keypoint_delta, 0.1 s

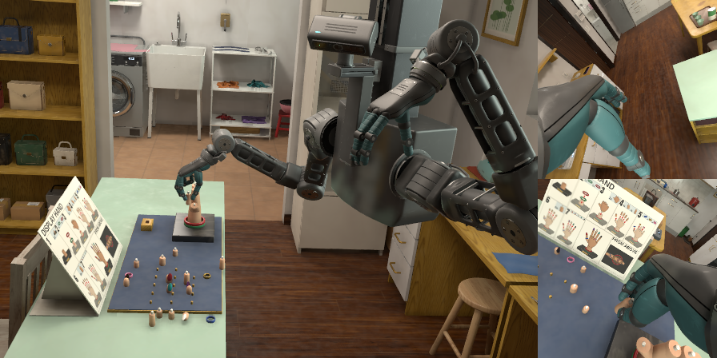R -220 768 1816, -1 99 -10, -100 -2 -9, 11, tips 15 34 124, 24 59 126, 6 61 125, -10 43 55. L 226 308 985, 0 100 0, 90 0 45, 96, tips 15 12 123, 21 -106 124, 4 -106 125, -13 -107 122. Base. Camera 980, 2 35 94, 100 -7 0

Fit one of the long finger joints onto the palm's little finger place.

R499473559491500493513500495t501507498i499496498m500497499r500500500 L500500500500500500500500500 B500500500
